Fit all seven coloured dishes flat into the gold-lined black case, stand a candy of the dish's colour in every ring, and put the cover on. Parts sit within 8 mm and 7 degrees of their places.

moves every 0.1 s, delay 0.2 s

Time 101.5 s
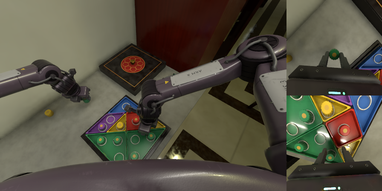C557 R502660309492600502528500596050e570555312 L421655343501596526600500496035e379557272

R523499557502503504500e514497496 L540500445499532500500
R523501557502503503500 L539500445500532500500
R523502557502504503500 L538500445500532500500e498500495
R522503557502504504500 L538499446500532500500
R523504557502503504500 L539500445500532500500
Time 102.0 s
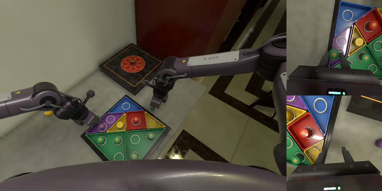C557 R514660342485599505534500594050e581551310 L443654312516597521578501438035e373557262

R523500557502503504500 L539500444499532500500
R522497555502504504500 L536499447499530500500
R520496550502503503500 L533500451500528500500e512511523
R516496540502502502500 L526501460500523499500e515509522
R511497526502502501500 L517503473499515500500
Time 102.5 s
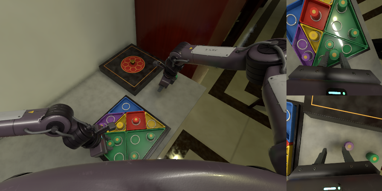C557 R526661374478597509540501592050e577556310 L463655283524597508529500404035e376561266

R507498514501502501500 L509503485500508500500
L504501493
hold
R500499498
hold
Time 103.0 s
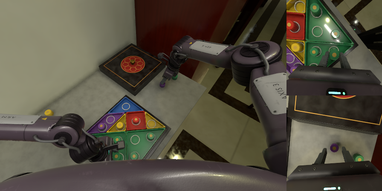C557 R530660384476597510542501591050e570559312 L470656273526597503509501400035e381564274

hold
hold
R501500498 L500500500
L500501500
L500500500
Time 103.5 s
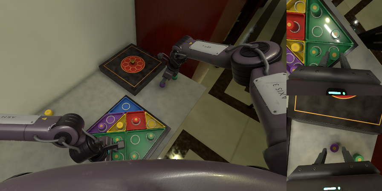C557 R530660384476597510542501591050e570559312 L470656273526597503509500400035e381564274

R500499498
hold
L501501499
R501503498 L501505498
R501508498 L501510498
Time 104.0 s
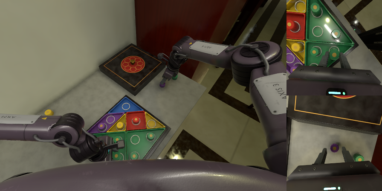C557 R530660384476597510542501591050e570559312 L470656273526597503509500400035e380564274

R500512498 L501513498
R500513499 L501514499
R501512498 L500513499
R501509499 L500510499
R501507499 L500507499500500500500
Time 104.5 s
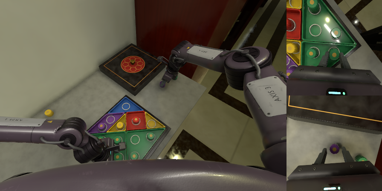C557 R530666384476597510542501591050e567562312 L470662273526597503509500400035e381567274

R500504498 L500504499
R500501498 L501502499
hold
hold
L500499499
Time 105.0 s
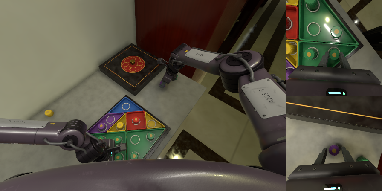C557 R530669384476597510542501591050e565565311 L470666273526597503509500400035e382569274

hold
hold
R501498498
L500499498
hold
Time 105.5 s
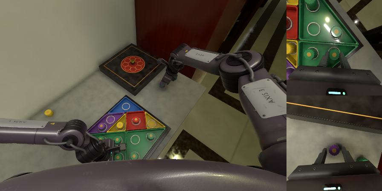C557 R530669384476597510542501591050e565565311 L470665273526597503509500400035e382569274

hold
hold
R500499498500500499483 L501500499500500500515
hold
hold
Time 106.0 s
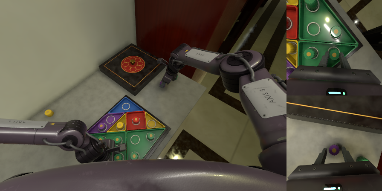C557 R530669384476597510542500591050e565565312 L470665273526597503509500400035e382569273

hold
hold
hold
R501496498 L500494499
R501491498500500501497 L500483499
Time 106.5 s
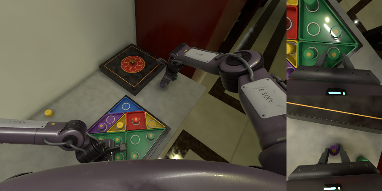C557 R530669384477597510542500591035e565565312 L470665273526597503509500400050e382569273

R498482494e509485501 L495481502500499500500
R493472488 L487490506500497500500
R486472477 L473497512500494500500
R475483464 L456499521500490500500
R469493456 L446500527500487500500
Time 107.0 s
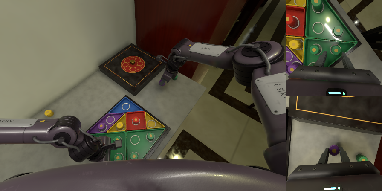C557 R528662382476597510542501591035e570558311 L467660274526597503511500401050e378565270

R466496454e508496498 L442500528500486500500
R466495454e503495499 L441500529500486500500
R467494454500500500500 L441500529501486501500
R467493454 L442500530501486501500
R467495453 L442501529500486500500
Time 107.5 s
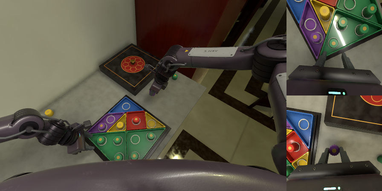C557 R510656357477597511542500591035e580553310 L435660290525596510537500407050e369555244

R467497453e487502504 L441503529500486500500
R467499454e482503505 L441506529500487501500
R469499456e480504505 L442505529500487501500
R472498459 L442501529500486500500
R477497467 L444497528500486500500
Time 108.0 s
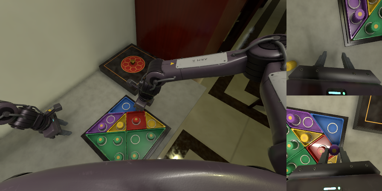C557 R492654332477597511543500591035e575554312 L401662307521597515560500420050e368552236

R485497478 L449496525500488501500
R493497487 L460497519501490501500
L474498512501493501500
R501499498 L486498506500496501500
L496498502
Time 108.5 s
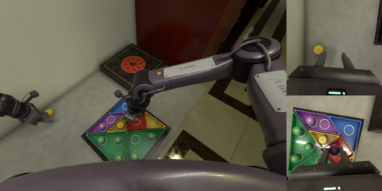C557 R482654318477597511543500591035e567556313 L374661320517596520577500436050e369553242

hold
hold
hold
hold
hold
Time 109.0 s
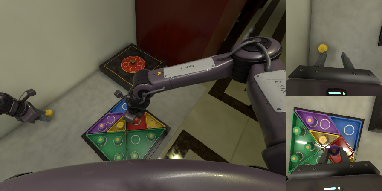C557 R482654318477597511542500591035e567556313 L372661322516597520578500437050e369554244

R501500500
hold
R501499500
hold
hold
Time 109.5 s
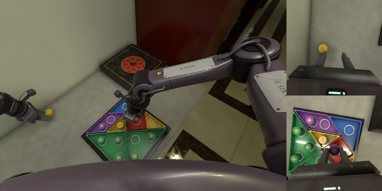C557 R482654319477597511542500591035e567556313 L372661322516597520578500437050e369554244

hold
B502497506
B504492517
B507487530
B510483540
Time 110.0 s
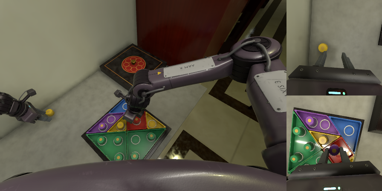C557 R482654319477597511542500591035e568556313 L372661322516597520578500437050e369554245

B514478550
B516474559
B518472566
B519470570
B520469573
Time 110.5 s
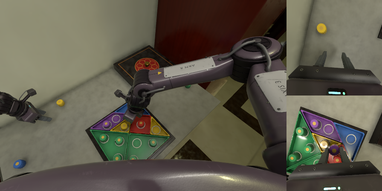C557 R482654319477597511542500591035e568556310 L372661322516597520578500437050e368554247

B520468575
B520469574
B519470570
B518472565
B515475559
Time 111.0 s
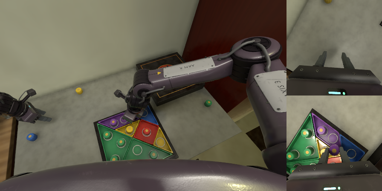C557 R482654319477597511542500591035e567556313 L372661322516597520578500437050e369554244

B513478551
R501499498 B511482541
B508487531
B505492519
B502497508
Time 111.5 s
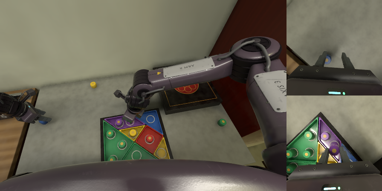C557 R482654319477597511542500591035e567556312 L371661321516597520578500437050e368554245

hold
hold
hold
hold
hold
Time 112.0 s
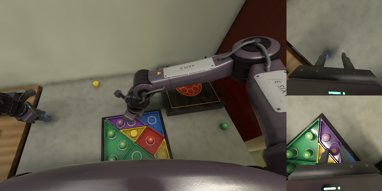C557 R482654319477597511542500591035e567556313 L372661322516597520578500437050e370554244

R502502499 L492498501
R503504498 L483497503
R502503498 L482497503
L484497502
L491498501499500500500
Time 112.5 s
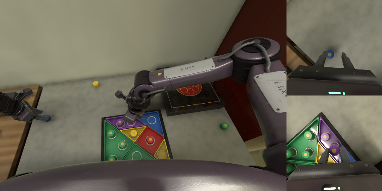C557 R483655318477597511542500591035e567557313 L367661323516597520578500437050e369554245

hold
hold
hold
R501507498 L501503498
R500514498 L501508498
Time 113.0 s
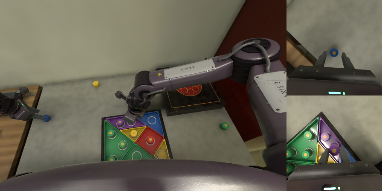C557 R483655318477597511542500591035e567557313 L363660323516597519578499437050e370554247

R500516499 L501512499
R501515500 L501514499
R501513499 L501512499
R501510498 L501509499
R501506499 L501506499
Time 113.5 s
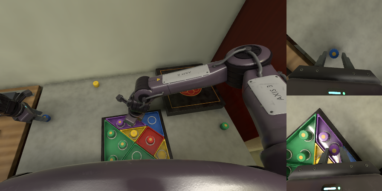C557 R483662318477597511542500591035e566561312 L363666323516597519578499437050e370556249

R501504499 L501503499
L501501499
hold
R501499499
hold
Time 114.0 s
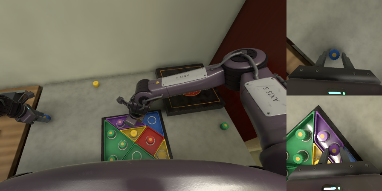C557 R483666318477597511542500591035e566564312 L363669323516597519578499437050e371557251

R501499499501500500515 L501499499501500500483
hold
hold
hold
hold
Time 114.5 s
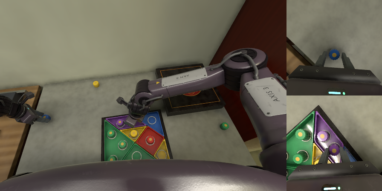C557 R483666318477597511542499591035e566564312 L363669323516597520578500437050e371557250

hold
R501498499 L501498499
R501488499e500491502 L501494499
R503480499 L503487499
R512484499499500500500 L511476499
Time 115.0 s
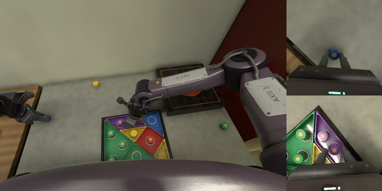C557 R483665318477597511542500591050e566563312 L363669323516597520578500437035e371557250

R524493498499500499500 L522469499500501500500
R542496497499500498500 L541477498499502500500
R558496497498500497500e542487489 L555488498499503500500
R566497497498500497500e547483484 L562496498500503500500
R567497496499500496500 L564498498501503500500
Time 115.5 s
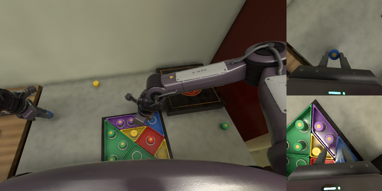C557 R497659318479597510542500591050e576558311 L377658323517597519577499436035e370554245

R567499495498500496500 L564499497500504500500
R567499496498500496500 L563497498500504500500e504503522
R567500496498500496500 L564494498500503500500e505502525
R567500497498500496500e540499460 L564491498500503500500
R568501496498500496500e536504456 L564493497500503500500
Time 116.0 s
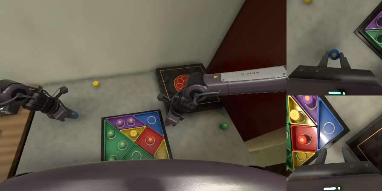C557 R534658316486599507542500591050e603551297 L411657323517597518572500431035e370555249

R568502496499500496500e533504454 L564496498500503499500
R568503496499500496500 L564499497500504499500
R567503496498500496500 L564499498500504500500
R566505496498500496500 L563499498500503500500
R566507497499500496500 L563499498500503500500
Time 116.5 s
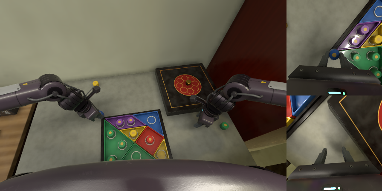C557 R571659315492600504542500591050e623551272 L447654322519597517568500426035e376558268

R561505496499500496500 L563499498500503500500e542509545
R554500496498500497500 L563499498500504499500
R539498498499500498500 L562499498500504499500
R523498499500500498500 L561500497500503500500
R509498499 L557499498501503500500e554507526
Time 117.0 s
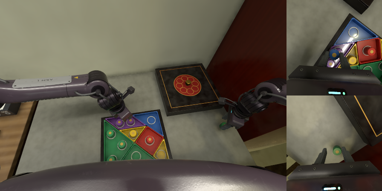C557 R604661313498600500542501591050e628551256 L482655322520597516563500422035e396565292

L551500497e549503520
R499499499 L536504498500502500500e536506511
L521507499e522506505
L509504498500501499500e510505501
L502501498e503502500
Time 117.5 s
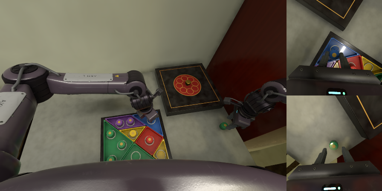C557 R608661313499600500542500591050e628552253 L509656321520597515559500419035e422570305

hold
hold
hold
hold
R498498499 L498499499
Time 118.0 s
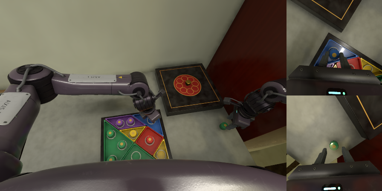C557 R608661313500600500542500591050e628552254 L511657321521597515559500419035e425571305

L497499499
R498499499 L497499499
hold
hold
hold
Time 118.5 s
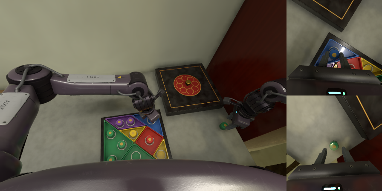C557 R608661313499600500542500591050e628552254 L510657321521597515559500419035e424571305

R499503499 L499502499
R499507499 L498506500
R499511499 L498511500
R499513499 L499513499
R499512499 L499512498
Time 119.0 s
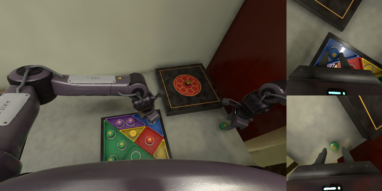C557 R608664313499600500542500591050e628552255 L510659322521597515559500419035e424571305

R499509499 L499510499
R499506499 L499507499
R499504498 L499504499
R499501499 L499502499
hold
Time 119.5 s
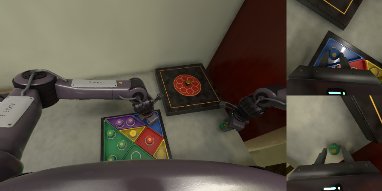C557 R608670313499600500542500591050e627553258 L510665321521597515559500419035e424575304

hold
hold
R499499499500500500483 L499499499500500501515
hold
hold
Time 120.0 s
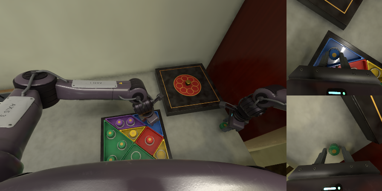C557 R608670313499600500542500591050e627553258 L510666321520597515559500419035e424575304

hold
hold
hold
R500496499 L499493499
R500491499 L499483499
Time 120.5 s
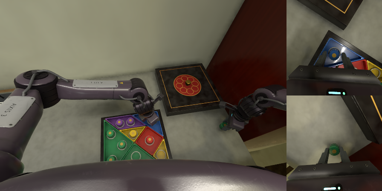C557 R607670313499600500542500591035e627553258 L510666321520597515559500419050e425575304

R494482497 L495481502501499499500
R484472495500499500500 L487489508501497499500
R469472490500498500500 L473497517500493500500e483494497
R453483485500497499500 L459499527500489500500e475492494
R442494481500496499500 L450499534500487500500e470492491
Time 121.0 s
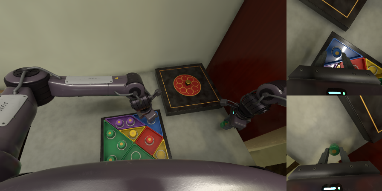C557 R603661312499600500541500591035e628552255 L505660324520597516562500421050e421572304

R438498479500496500500 L446499537500486500500e471493489
R437499479500496500500 L446500537500485500500e474495488
R437500479500496500500 L446501537500485500500e478495489
R438499479500496501500 L446504536500485500500e483495491
R437498479500496501500 L445506537500485500500
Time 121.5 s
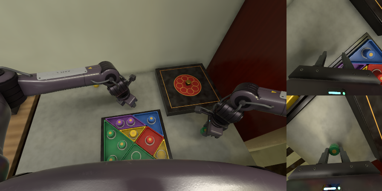C557 R574658302500600501535499594035e626552264 L481660342515597520579500438050e406568298

R437496479500496500500 L445505537501486500500
R437493479499496500500 L445502537501486500500
R437492479499496500500e441510554 L445498536500485500500
R437494478500496500500e432512548 L446497536500485500500
R437497478500496500500e425512539 L449496534501486501500
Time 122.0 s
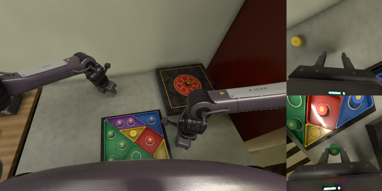C557 R536656290500600500527500596035e607558292 L447662365509597524594500465050e399567293

R436499479500496501500e417497532 L453495531501487501500
R440499479500496501500e418488522 L462496525500490500500
R446499481500497500500e426489510 L476497516500494500500
R457502484500497500500e442492502 L488497508501496501500
R472507489e464500498
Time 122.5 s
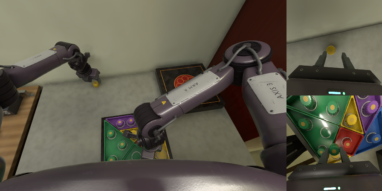C557 R502655278500600500520500598035e565559312 L422661382503597525599500488050e403566296

R485508494500499501500e484505498
L502499498
R500500499 L501499499500500500500
hold
hold
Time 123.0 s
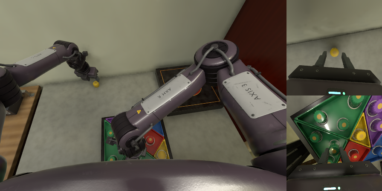C557 R491658275500600500517500598035e546559313 L420660384502597526600500490050e405566297

hold
hold
R503500499 L503499498
hold
L502498498
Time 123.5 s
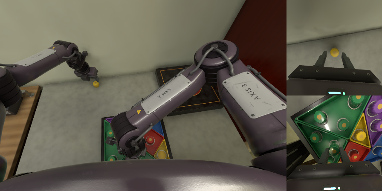C557 R491658275500600500517500598035e546559312 L420661383502597525600500490050e405566297

hold
hold
R501502498 L500503498
R501506499 L500508499
R501510499 L501512499
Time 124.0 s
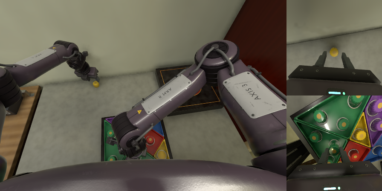C557 R491658275500600500517500598035e546559312 L421660383502597525600500490050e405566297

R501513499 L502513499
R501513499 L501511498
R500510499 L501509498
R501507499 L501506498
R501504499 L501504498
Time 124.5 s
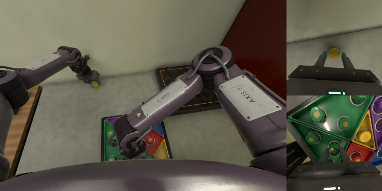C557 R491664274500600500517500598035e545562312 L421667383502597525600500490050e408569298

R501502499
hold
hold
hold
R501499499500500500517 L500498498500500500482
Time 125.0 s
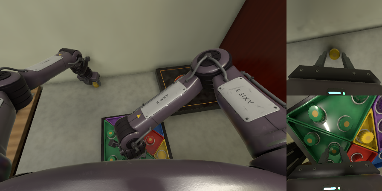C557 R491667274500600500517500598035e545564311 L421670383502597525600500490050e409571298

hold
hold
hold
hold
hold
